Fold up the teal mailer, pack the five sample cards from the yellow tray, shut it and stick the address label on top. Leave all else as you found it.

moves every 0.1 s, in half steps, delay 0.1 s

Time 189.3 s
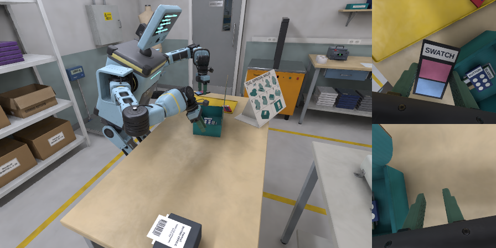C531 R518635465545588490477500403030e446587410 L523622565500600500539500408055e511566644

L502494393500550500500e534490398
L518532393498544500500
L526554393498542500500
L529560395498540500500
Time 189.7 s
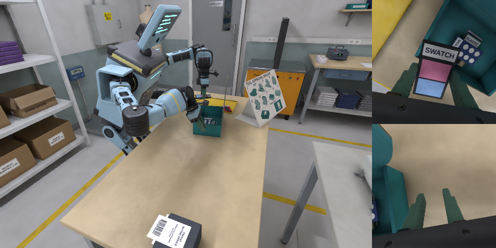C531 R518635465545588490477500403030e446587410 L523623542499600500503500400055e519564622

L528568401498536499500
L523580414498530499500
L515598449498518499500
L507610484e500554475
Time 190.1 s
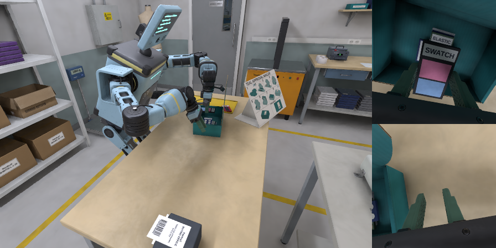C531 R518635465545588490477500403030e446587410 L528639522499600500478500403055e521574600

L502584501
L503546503
L502520501
L500512502502498500513
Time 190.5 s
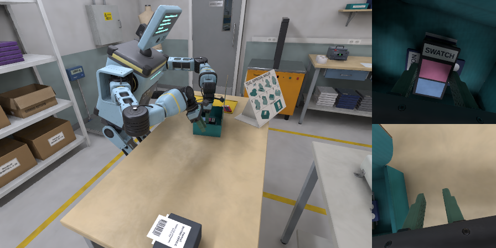C531 R518635465545588490477500403030e446587410 L529654521500600499477499403055e521582597

L500504500
L500502500500500500500
hold
hold
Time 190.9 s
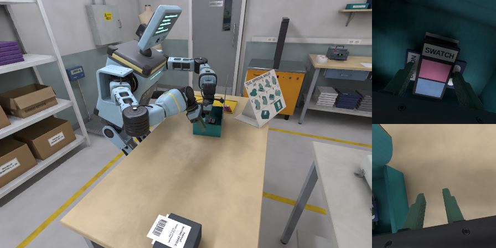C531 R518635465545588490477500403030e446587410 L529655521500600500477500403068e521583596

hold
L499442502500498500500
L496390511500490502500
L485388534500464502500
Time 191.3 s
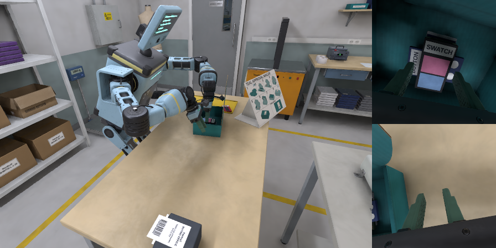C531 R518635465545589490477500403030e446588410 L529646522500600500479500402068e521581597

L473418562501436504500
L470440575499422506500e495458585
L467454580499418506500
L465462578499418506500
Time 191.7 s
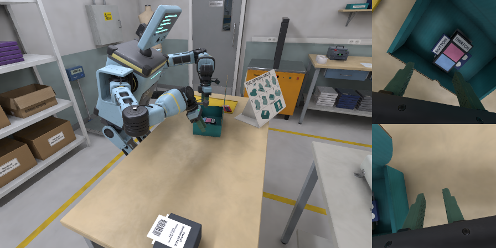C531 R518635465546588490477500403030e446587410 L523630535498600498526499403068e521569610

L467462578499418506500
L467462580499416506500
L467462580500416508500e468472583
L471466577500418508500e463474580
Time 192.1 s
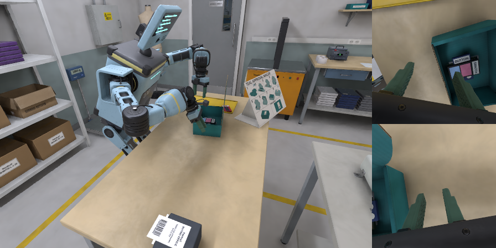C531 R518635465545588490477500403030e446587410 L516621552496600495577500436068e517564629

L480470571499418506503e461482579
L504486563502418508500e466498567
L534504550500418510500e473506552
L559522540501418512500e482514537
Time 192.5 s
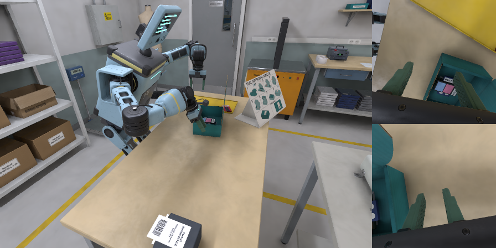C531 R518635465546588490477500403030e446587410 L515617566495600491600504493071e509561646

L575530532500418510500e492518518
L581534530500418510500e495516514
L581536530500418510500
L581534530500420510500
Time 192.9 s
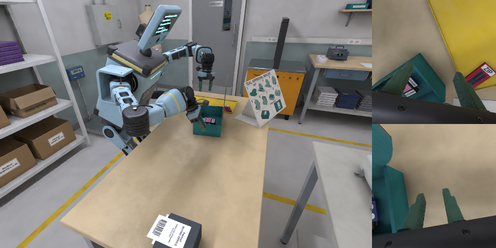C531 R518635465546588490477500403030e446587410 L531623573494599488584512553071e507564652

L581534530500420510500
L581534530500418510500
L578534527500418510500
L566532519501420512500e509508488
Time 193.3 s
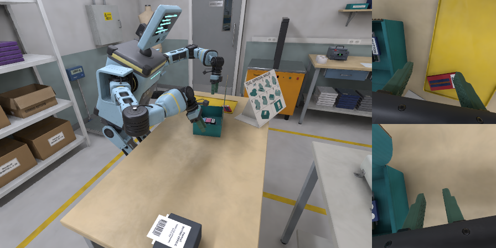C531 R518635465545588490477500403030e446587410 L548631580494599484537517591071e507568652

L551528509501420514500e509504486
L539522499499418515500e509504486
L530522495499418515500
L525520492499420515500
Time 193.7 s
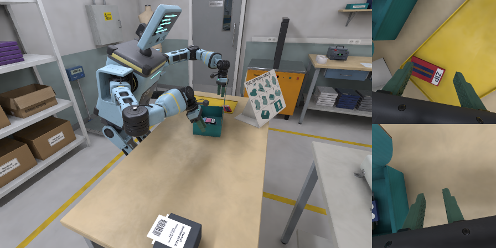C531 R518635465546588490477500403030e446587410 L559636582495598481476518595071e509570649

L522520491499420515500
L522520489498420517500
L520520487498420517500
L520520487498418517500e507496486
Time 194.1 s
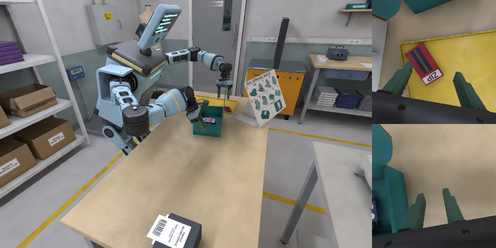C531 R518635465545588490477500403030e446587410 L564641580496597477424512564071e511572646

L520518487498418517503e508494484
L520518487500420516500e508504484
L520516489499426515500e507506486
L513512493498454509500e504498491
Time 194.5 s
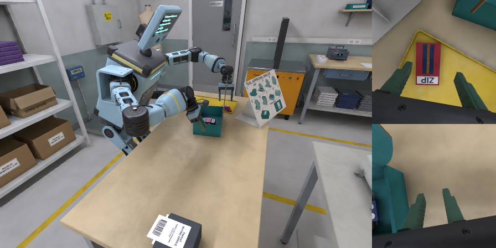C531 R518635465546588490477500403030e446587410 L568645577500597475400502509074e513572643

L504506499499482504500e500496498
hold
L500498500
hold
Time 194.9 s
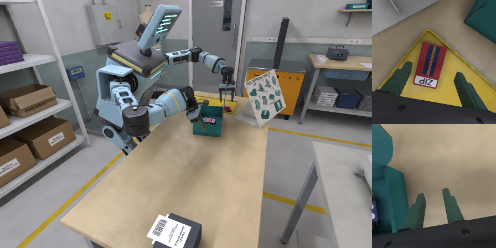C531 R518635465546588490477500403030e446587410 L569646577501597474400500494074e514572641

hold
L502520501500504498500
L505542505500508498500
L505554505
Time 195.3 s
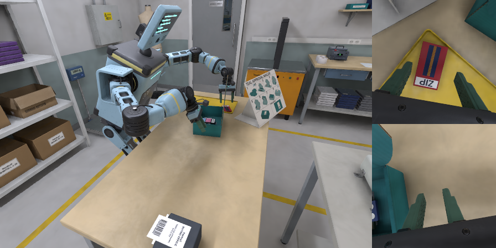C531 R518635465546588490477500403030e446587410 L569649577501597474400500496074e514573641

L504548501
L502536500
L500524500
L500514500
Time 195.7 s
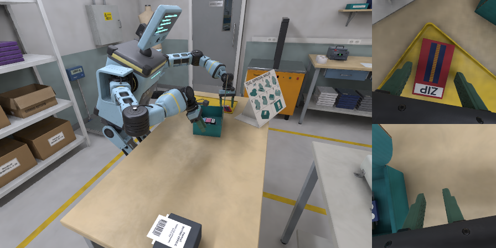C531 R518635465545588490477500403030e446587410 L570658577501597474400500498074e515578639

L500508500
L500504500
hold
L500500500500502500472
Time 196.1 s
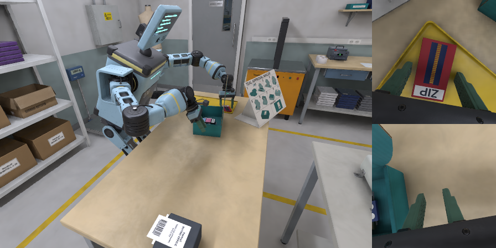C531 R518635465545588490477500403030e446587410 L570660577501597474400500498074e515579639

hold
hold
hold
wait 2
L491464506501522496500
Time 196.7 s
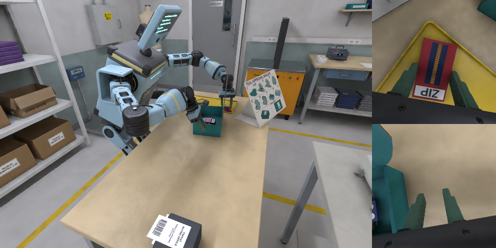C531 R518635465545588490477500403030e446587410 L570660577501597474400500499055e515579639

L482432512504546491500
L477436518505564485500
L474462519504576483500
L474476519504580483500
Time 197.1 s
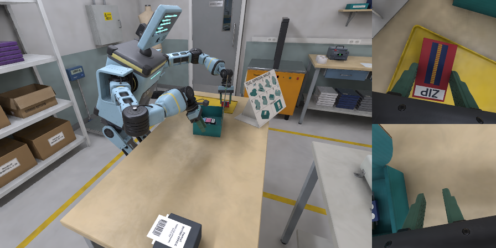C531 R518635465546588490477500403030e446587410 L567650579500597476404506528055e513575643

L474482520507582484500
L474482520506582482500e488484519
L474480519506582482500
L473480517506580482500
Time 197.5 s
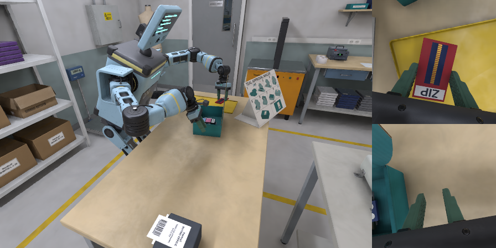C531 R518635465545588490477500403030e446587410 L561645584498598481439514578055e510573648

L471478515505580485500
L469474509505582485500
L466470502507582484500
L460462489507580486500e494482508
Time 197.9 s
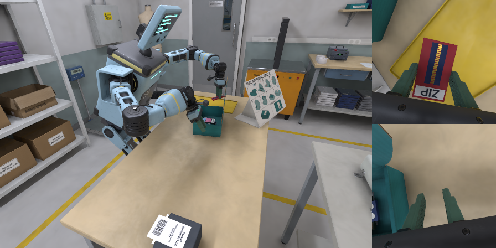C531 R518635465545588490477500403030e446587410 L555640587500599486498514599055e507571654

L455454476507582488500e496472499
L451450466507582488500e499470494
L450448462507582488500
L448448463507582488500
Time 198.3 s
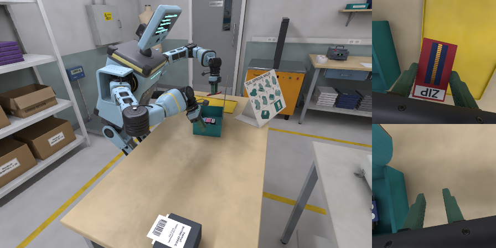C531 R518635465546588490477500403030e446587410 L546631582503599490556506582055e506566654

L450446462507582488500
L450446462507582488500e504468481
L450448462508582490500
L456454461510580489500
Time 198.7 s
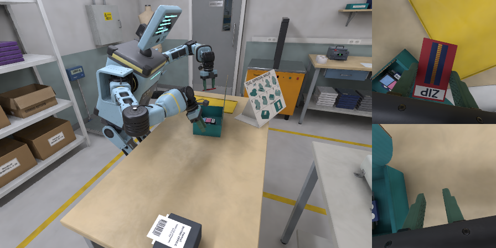C531 R518635465545588490477500403030e446587410 L535619574507600493594496534055e506560651

L462466453510580489500
L477492444510580489500e523484447
L488516433512582489500e530492433
L499532424514582489500e535504422
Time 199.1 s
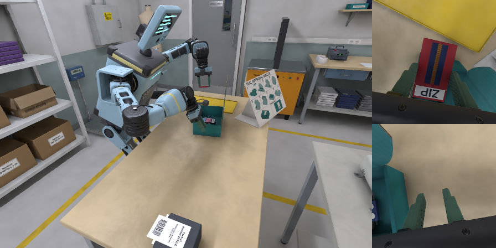C531 R518635465546588490477500403030e446587410 L527612564512599495596488473055e509555643

L504540421514580489500e534512416
L508544420514580489500e528512419
L506544421514580489500
L506542419512580489500
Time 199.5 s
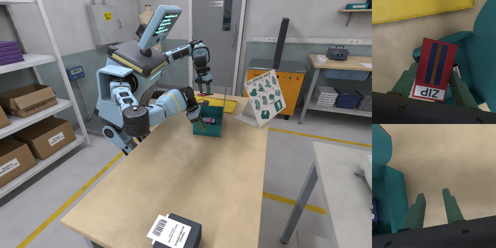C531 R518635465545589490477500403030e446587410 L527620547517598498561488422055e516557625

L506546419512582491500
L508548418514582489500
L506556422514576489500e505526425
L504586446508552492500e505540443
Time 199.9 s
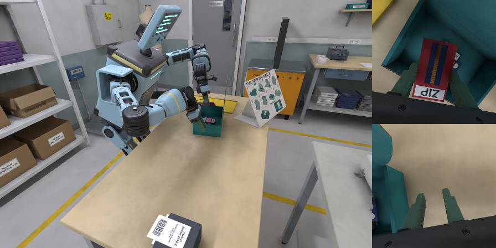C531 R518635465545588490477500403030e446587410 L528630529523597496504495400055e520562607

L502610473503528495500e506556464
L502588491
L502546500
L500518502
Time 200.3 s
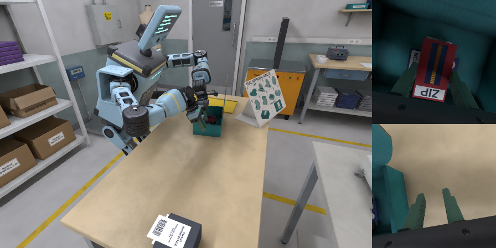C531 R518635465545589490477500403030e446588410 L529650521525597494477500403055e521572598

L498510500500500500513
L500504500
hold
hold
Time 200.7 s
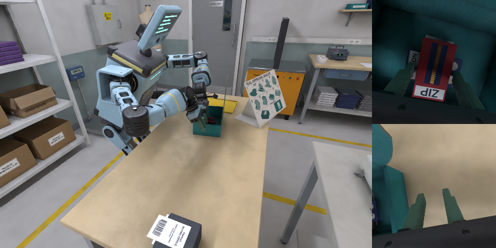C531 R518635465545588490477500403030e446587410 L529652521525597494477500403068e521574597

hold
hold
L500448502
L500396500
L501372498
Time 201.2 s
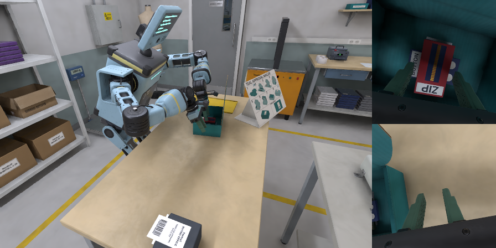C531 R518635465545589490477500403030e446588410 L529645521526596494477500403068e521572598

L499386496
L500442500
L501498504
L501518504
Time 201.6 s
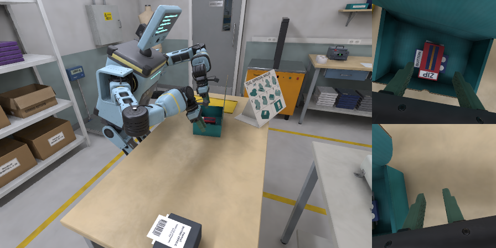C531 R518635465546588490477500403030e446587410 L529627521525597494477500403068e519560601

hold
hold
hold
B496499500
B483499500
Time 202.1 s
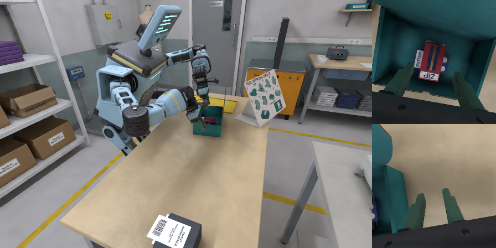C531 R518635465545588490477500403030e446587410 L529628521525597494478500403068e519561601

B468498500
B456498499
B454498499
B461498500
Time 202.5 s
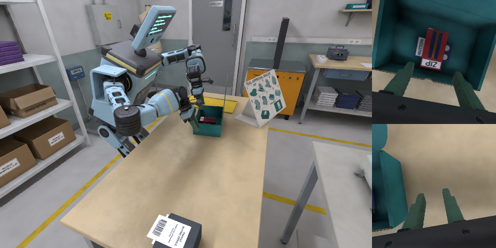C531 R507635467545589490477500403030e434587412 L517629523525597494477500403068e508562603

B475498500
hold
hold
hold
